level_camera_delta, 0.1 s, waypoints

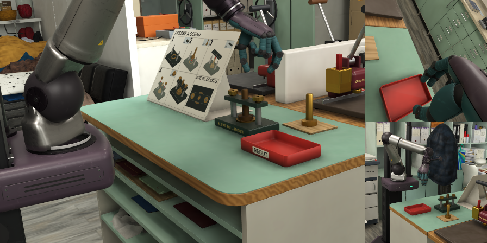R 174 176 1086, -1 100 0, 95 1 -33, 42, tips 15 18 124, 24 74 125, 6 75 125, -10 40 66, -21 39 60. Camera 382, -2 27 96, 100 7 0

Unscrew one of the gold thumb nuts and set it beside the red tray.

R514528593500544498490t500505499i500497500m500497500r500500500l500500500
